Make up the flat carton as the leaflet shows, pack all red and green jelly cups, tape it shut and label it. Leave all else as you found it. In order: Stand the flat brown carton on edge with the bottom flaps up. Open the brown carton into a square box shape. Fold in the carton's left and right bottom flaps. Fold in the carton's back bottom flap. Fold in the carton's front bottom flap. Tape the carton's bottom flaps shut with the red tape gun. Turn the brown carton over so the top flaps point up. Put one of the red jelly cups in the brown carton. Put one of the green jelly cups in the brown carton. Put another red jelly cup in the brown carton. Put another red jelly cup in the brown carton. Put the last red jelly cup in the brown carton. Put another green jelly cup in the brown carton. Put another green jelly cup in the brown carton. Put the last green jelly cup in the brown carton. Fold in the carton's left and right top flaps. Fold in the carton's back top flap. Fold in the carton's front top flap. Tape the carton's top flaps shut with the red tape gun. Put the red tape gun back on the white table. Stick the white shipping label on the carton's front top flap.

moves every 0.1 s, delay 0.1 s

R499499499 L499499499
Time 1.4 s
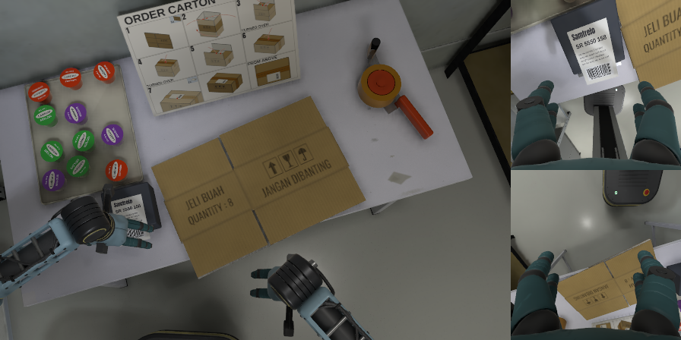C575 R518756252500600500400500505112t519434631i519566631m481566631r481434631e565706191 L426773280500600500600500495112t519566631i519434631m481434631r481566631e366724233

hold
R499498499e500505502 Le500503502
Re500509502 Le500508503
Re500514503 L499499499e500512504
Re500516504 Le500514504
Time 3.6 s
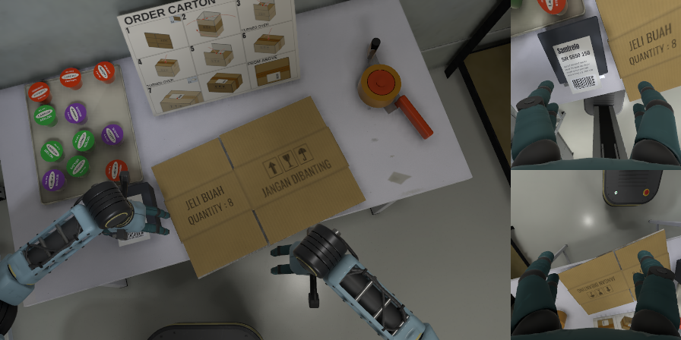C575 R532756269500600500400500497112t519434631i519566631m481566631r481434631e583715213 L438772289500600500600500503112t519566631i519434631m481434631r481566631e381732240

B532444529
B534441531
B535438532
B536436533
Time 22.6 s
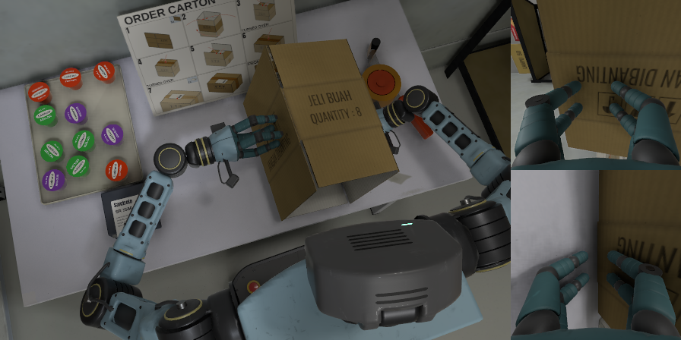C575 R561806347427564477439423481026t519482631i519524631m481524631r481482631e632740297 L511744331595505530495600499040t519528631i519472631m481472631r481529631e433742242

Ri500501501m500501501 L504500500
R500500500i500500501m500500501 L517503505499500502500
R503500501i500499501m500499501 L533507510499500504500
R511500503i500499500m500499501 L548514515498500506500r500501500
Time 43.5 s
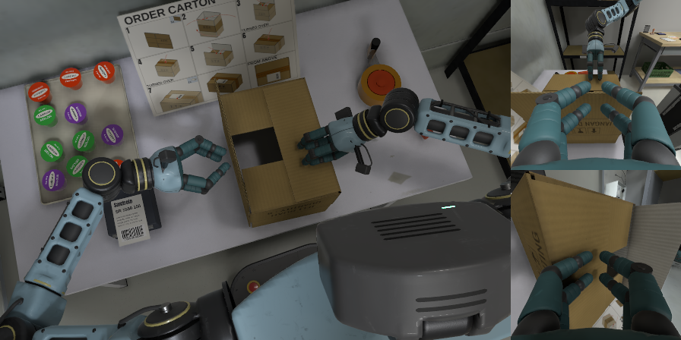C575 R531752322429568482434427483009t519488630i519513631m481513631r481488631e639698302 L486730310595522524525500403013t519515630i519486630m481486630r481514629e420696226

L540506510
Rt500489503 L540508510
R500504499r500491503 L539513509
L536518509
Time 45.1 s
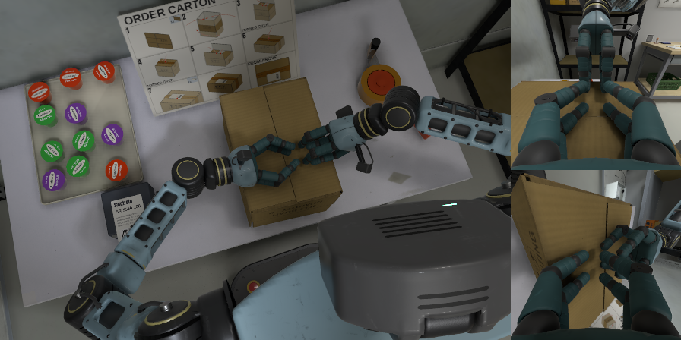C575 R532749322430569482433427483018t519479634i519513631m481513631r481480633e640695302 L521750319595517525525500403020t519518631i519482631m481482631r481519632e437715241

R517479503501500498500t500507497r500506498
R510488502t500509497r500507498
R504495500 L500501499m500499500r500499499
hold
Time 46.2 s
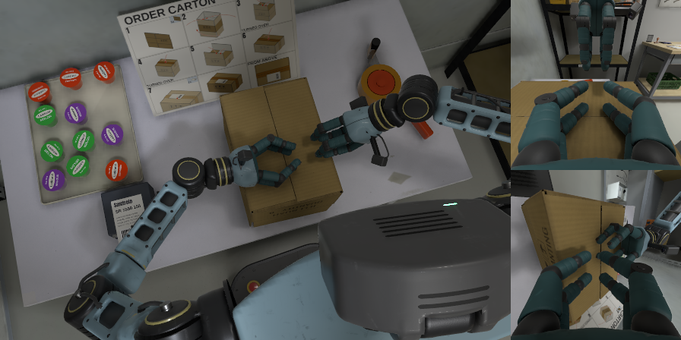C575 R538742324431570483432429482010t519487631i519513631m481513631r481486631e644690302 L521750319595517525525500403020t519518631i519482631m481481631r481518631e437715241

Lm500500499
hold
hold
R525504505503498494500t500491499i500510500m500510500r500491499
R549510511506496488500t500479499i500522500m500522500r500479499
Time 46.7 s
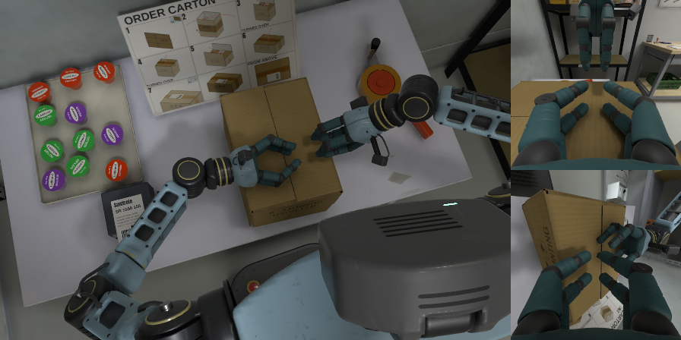C575 R539743324432571483431430482012t519485631i519514631m481514631r481485631e645689302 L521750319595517525525500403020t519518631i519482631m481481630r481518631e437715241

R567516517508494484500t500478500i500523500m500523500r500478500 Lm500501501r500499500
R569520521508494483500r500483500
R565527527508493482500
R560533532508493482500
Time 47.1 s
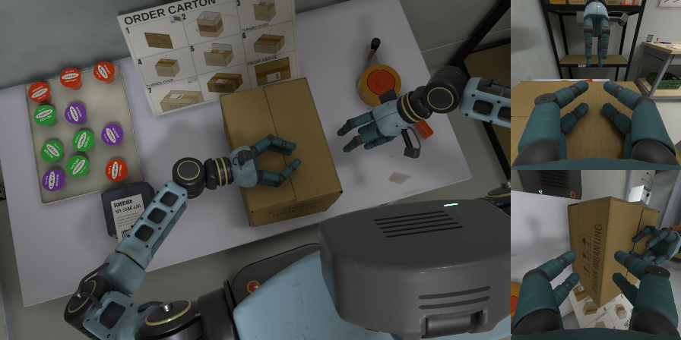C575 R562749331448584486421446471055t519464631i519535631m481535631r481465631e651676299 L521750319595517525525500403020t519518631i519482631m481481631r481518631e437715241

R554540537508493481500
R551544541507493481500
R549547542507493481500
R548548542507493481500e483527512
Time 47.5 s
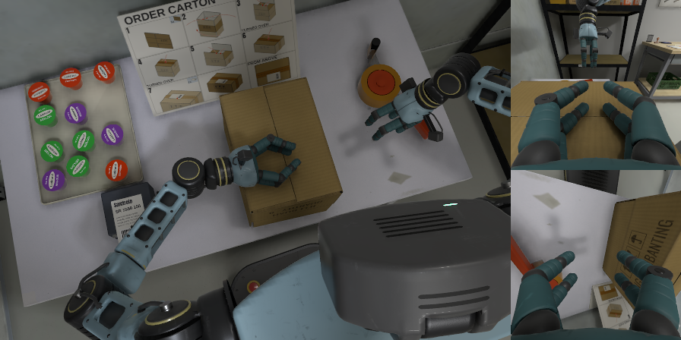C575 R583766347470595490414469459057t519464631i519537631m481536631r481463631e648682301 L521750319595517525525500403020t519518631i519482631m481482631r481518631e437715241

R547548542508493481500
R547547543508492481500
R546547541508493481500
R543546538507493482500
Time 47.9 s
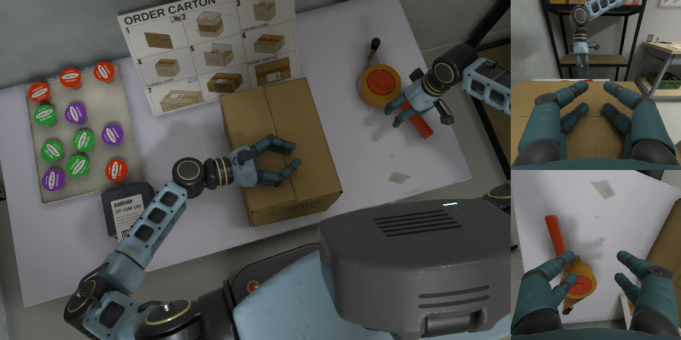C575 R599783361491600496414490450057t519463631i519537631m481536631r481463631e641691305 L521750319595517525525500403020t519518631i519482631m481482631r481518631e437715241

R530539527505495487500 Lm500501499
R516532514503497492500
R506521505
R502513501 Lr500498500
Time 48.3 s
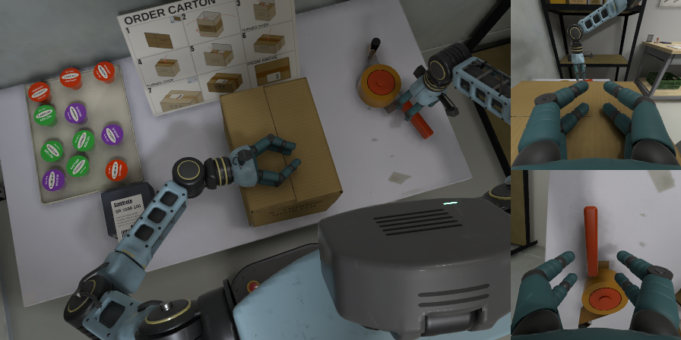C575 R606793367500600499416499446057t519463631i519537631m481536631r481463631e634698308 L521750319595517525525500403020t519518631i519482631m481482631r481518631e437715241

hold
hold
Lm500501500
hold
hold
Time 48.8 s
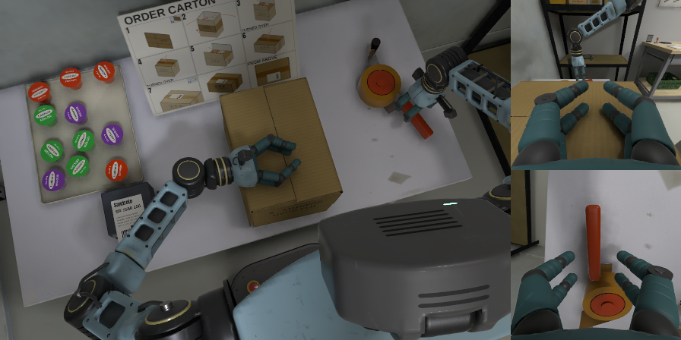C575 R606794367500600499416500446057t519463631i519537631m481536631r481463631e633699308 L521750319595517525525500403020t519518631i519482631m481482631r481518631e437715241

R500513501501500500500t500512500i500488500m500488500r500512500 Lr500499499
R500526502
R500532502501499500500t500512500i500488500m500488500r500512500 Lm500501500
R500527501t500513500i500488500m500488500r500513500
R500517500t500513500i500488500m500488500r500512500
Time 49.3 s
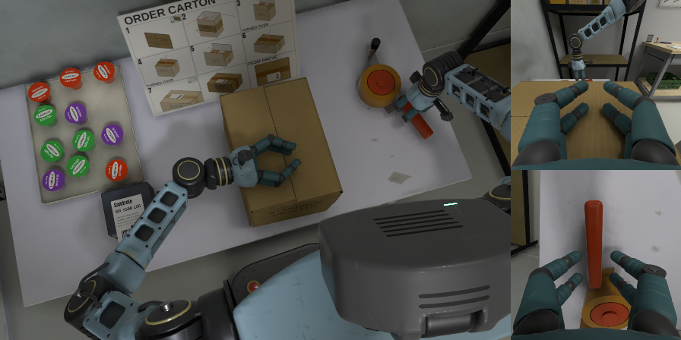C575 R606802368500600500416500446034t519476631i519526631m481525631r481474631e627704309 L521750319595517525525500403020t519518631i519482631m481482631r481518631e437715241

R500509499t500513500i500488500m500488500r500513500
Rt500502500i500494500m500494500r500506500
Rt500508496i500487495m500488495r500512495
Rt500519489i500471484m500471484r500528484
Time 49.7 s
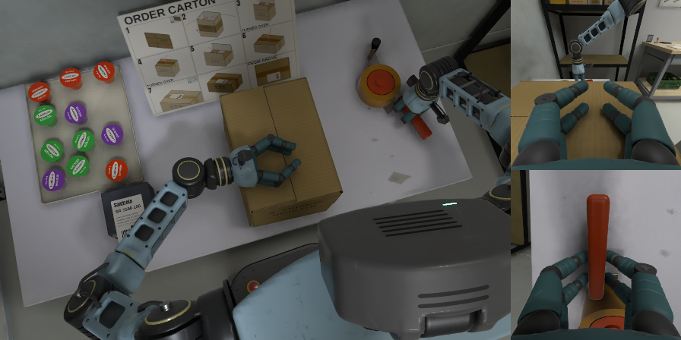C575 R606805368500600501416501446019t519484632i519519632m481518632r481483632e626705309 L521750319595517525525500403020t519518631i519482631m481482631r481518631e437715241

Rt500529482i500459471m500460471r500540471
Rm500460472 Lr500498500
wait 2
Rt500527484
R500496499499500501500 Lr500499500
R501491499498500503500
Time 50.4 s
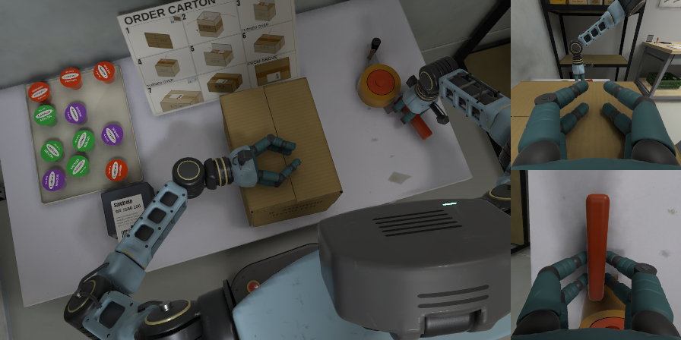C575 R606805368500600500416500446015t519486630i519517631m481516631r481485631e626705309 L521750319595517525525500403020t519518631i519482631m481482631r481518631e437715241

R501483500495500508500
R502475501491500514500
R502467501486500522500 Lr500498500
R501459500482501529500
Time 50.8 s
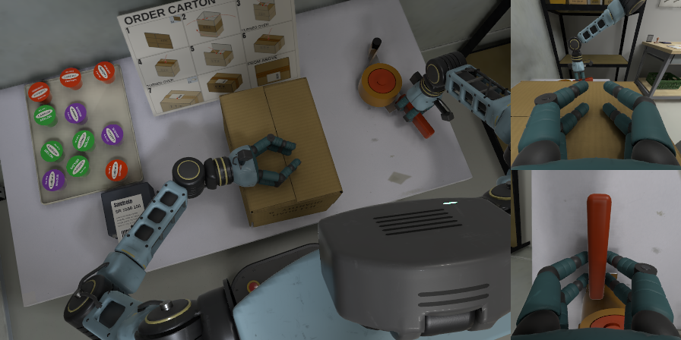C575 R606800368490599493417488446015t519486629i519517631m481516631r481485631e627702310 L521750319595517525525500403020t519518631i519482631m481482631r481518631e437715241

R494445493481503535500 Lm500501501
R486434484481506538500t500526486m500460472
R481427476482508538500
R480426472482509538500
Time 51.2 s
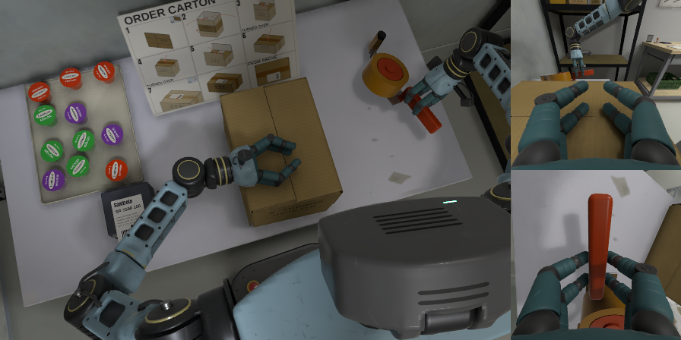C575 R602779363449581471430441460015t519486629i519517631m481516631r481485631e631699310 L521751319595517525525500403020t519518631i519482631m481482632r481519632e437715241

R479426471482510537500e525491481 Lm500501500
R478427470481511537500e525492478
R477428468480512536500e527491473 Lm500501499
R475430466479513535500e527490469
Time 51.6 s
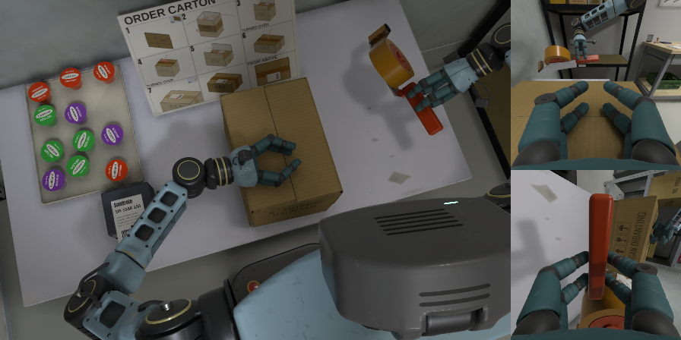C575 R595757355421551466453414481015t519486629i519517631m481516631r481484631e640696302 L521751319595517525525500403020t519518631i519482631m481482632r481518631e437715241

R470434468478513532500e523494467 Lr500498499
R465437474477512527500e515502466
R457443487475510519500e503515472
R451449501473508511500e491524482
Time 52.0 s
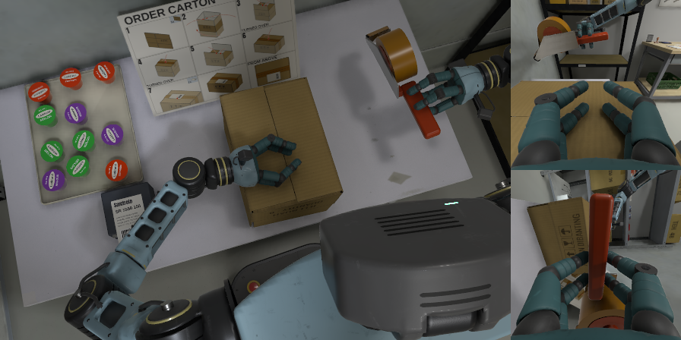C575 R584734345405512472484402511015t519486629i519517631m481515631r481484631e647695291 L521751319595517525525500403020t519518631i519482631m481482631r481518631e437715241

R443455514471505503500t499525487i500459471m500461472r500540472e481529499
R438458523470503498500e477522516 Lm500501499
R434460528470501495500
R433461530470501493500
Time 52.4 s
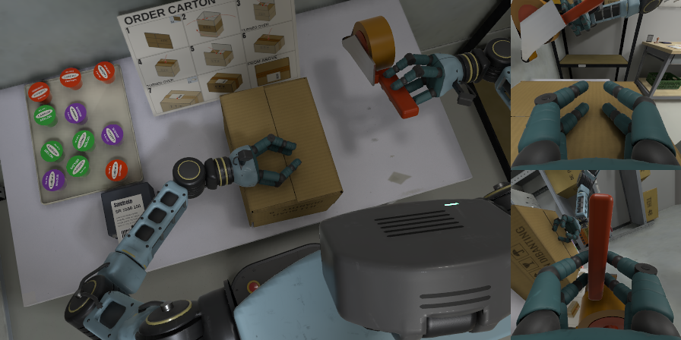C575 R565719350403501475488411545015t519486630i519517631m481515630r481484631e640702294 L521751319595517525525500403020t519518631i519482631m481482631r481518631e437715241

R433462530470501493500
R434461530470501493500
R434461530470501493500
R433462530470501493500 Lm500501500
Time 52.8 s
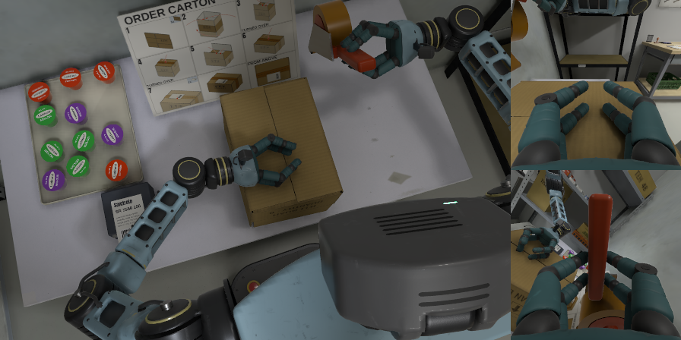C575 R543707361403500475481435573015t518486630i519517631m481515631r481484631e629703308 L521751319595517525525500403020t519518631i519482631m481482631r481518631e437715241

R432465528470501492500
R431470524471501492500e451488539 Lr500499500
R428480518472501493500e449488533
R430490511474501494500e450490526 Lm500500501
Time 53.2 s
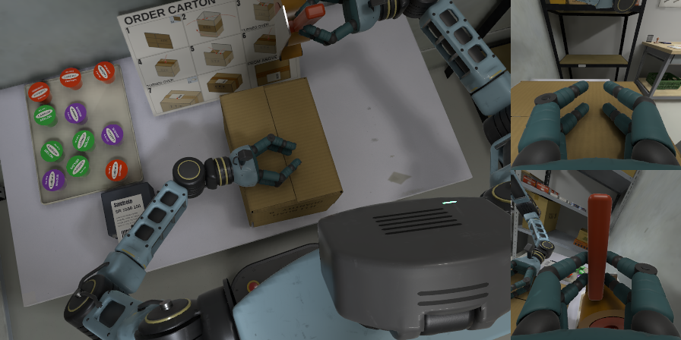C575 R520696371403500475476467591015t518486630i519517630m481515631r481484631e612700322 L521751319595517525525500403020t519518631i519482631m481482631r481518631e437715241

R449497504482501495500
R473499500
hold
hold
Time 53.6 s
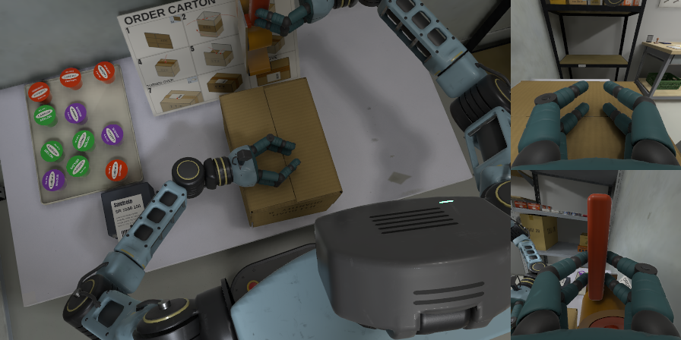C575 R504695373403501475475487596015t518486630i519517630m481516631r481484631e604699325 L521751319595517525525500403020t519518631i519482631m481482631r481518631e437715240

hold
hold
hold
R502517499 L500502499m500500499r500498499
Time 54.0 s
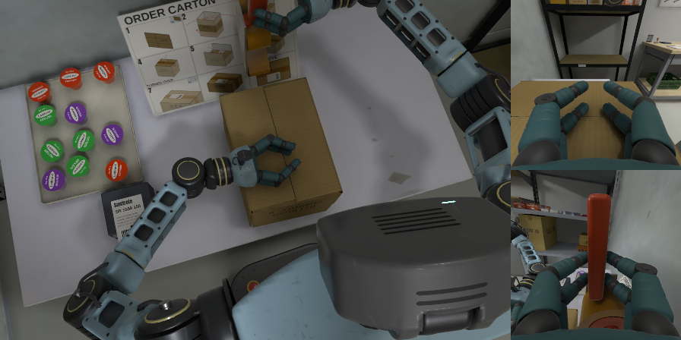C575 R504695373403501476476487596015t518486630i519517630m481516631r481484631e604699325 L521751319595517525525500403020t519518631i519482631m481482632r481518631e437715240

R505535498 L500504499
R505551498499500500500 L500505499
R504553498 L500505499
R502545494
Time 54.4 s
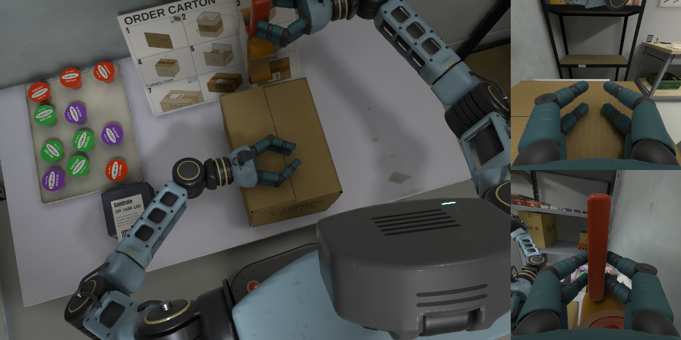C575 R505712373403500476476488596015t518486630i519517630m481516631r481484631e601703323 L521751319595517525525500403020t519518631i519482631m481482631r481518631e437715241

R503532489 Lr500499500
R503517486498500499500
R504506486494500498500 Lm500501501
R503500489491500498500t500525487m500460471r500539472
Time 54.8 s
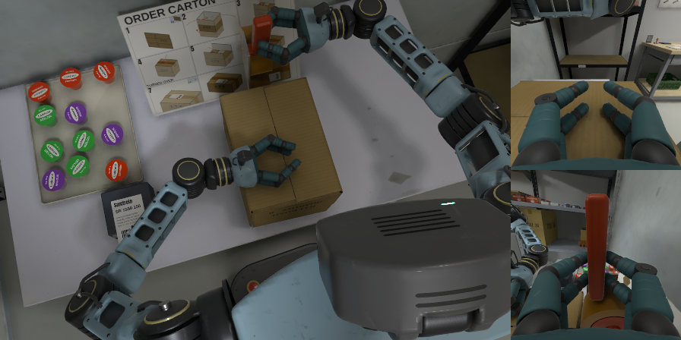C575 R506718369403500476476490597015t518485630i519516630m481517631r481486630e602707320 L521751319595516525525500403020t519518631i519482631m481482631r481518631e438715241

R503499491491500498500
R502498494493500498500t501526487m500458470r500536474
R502496496 L500505499500500501500r500498500
R501488497r500534476e505494504
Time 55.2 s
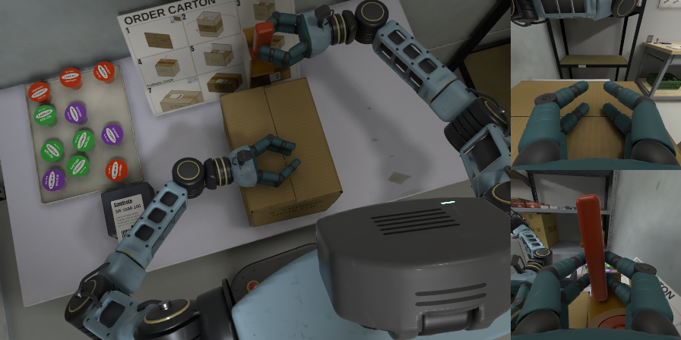C575 R506718368403501477477497597015t517484630i519515630m481519631r481488630e604707319 L521751319595516525525500403020t519518631i519482631m481483631r481519631e438715241

R501479497e506492506
R501470497497499500500e508490507 Lm500499500
R501468496498499500500i500462473
R502469491500499501500
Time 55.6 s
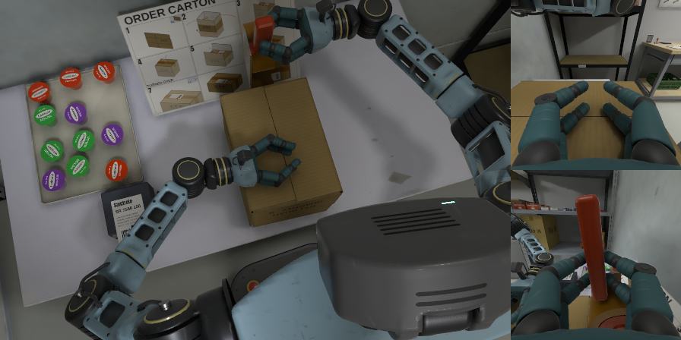C575 R506710367403500476476496597015t517484630i519515630m481519631r481488630e607705320 L521751319595516525525500403020t519518631i519482631m481483631r481519631e438715241

R504474484503499501500
R506481475507499502500 Lr500497500
R509487468512499503500
R510495461515499504500 Lm500499500
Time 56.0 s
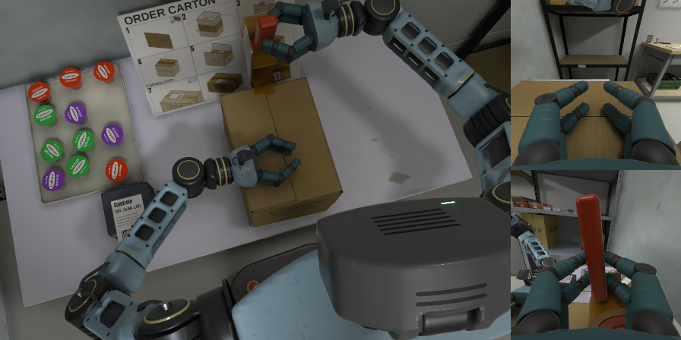C575 R508703361403501476476485596015t517484630i519515630m481519631r481488630e613705317 L521751319595516525525500403020t519518631i519482631m481482631r481518631e438715241

R511500458517499505500
R511504456514500504500e527506477
R512506456510500503500e528503477 L499503499
R511507456507499502500t501527486i499461472m499458470r499536474 L499497499
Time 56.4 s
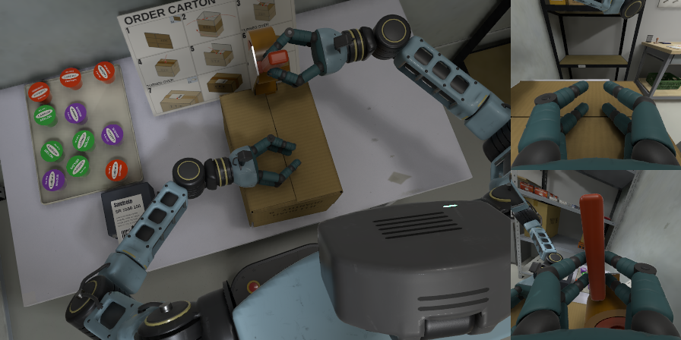C575 R512703346403500477478465591015t518484630i519515630m481518630r481486630e623707309 L521751319595516525525500403020t519518631i519482631m481481631r481517631e438715241

R511507457505499501500 L496489499r500499500
R510506460503499500500 L477482497499500505500
R509505463501499500500 L456479495498500510500r500501500
R508503467t501527486i499462472m499458470r499535475 L443480497497501514500m500501500
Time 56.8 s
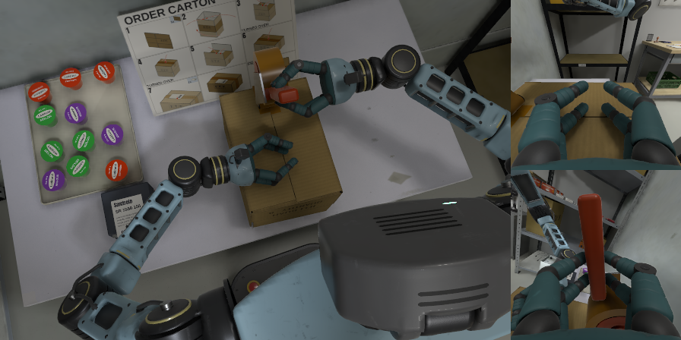C575 R516705331403500476478458588015t518484630i519515630m481518630r481487630e631707302 L512746318594524525525500403020t519518631i519482631m481481631r481517631e432711239

R506503471 L442483505496501515500r500502500
R506502477 L453488525496501514500e482473518
R505502483 L464493544496500514500
L474496559497500513500
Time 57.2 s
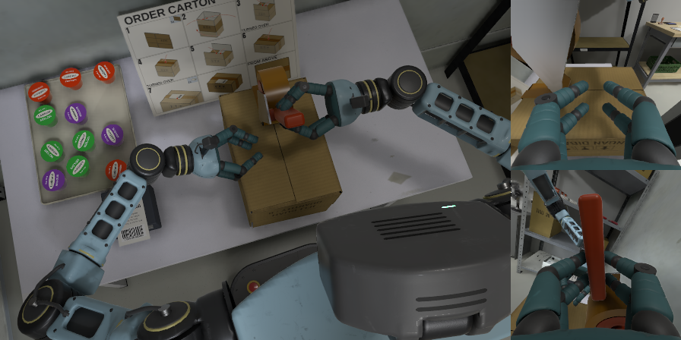C575 R517705324403500476478458588015t518484630i519515630m481518630r481487630e636706297 L497743325589539522524500403020t519518631i519482631m481482631r481518631e424701243

L479498561497500513500
L487498544498500509500
R501502499
hold
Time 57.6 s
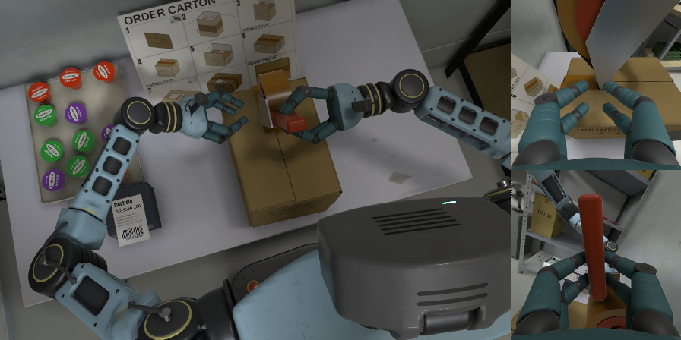C575 R517705323403500475478458588015t518484630i519515630m481518630r481487630e636705297 L492742341585549521524500403020t519518631i519482631m481482631r481518631e428699257

hold
L500500499
hold
L500500500 B499500500
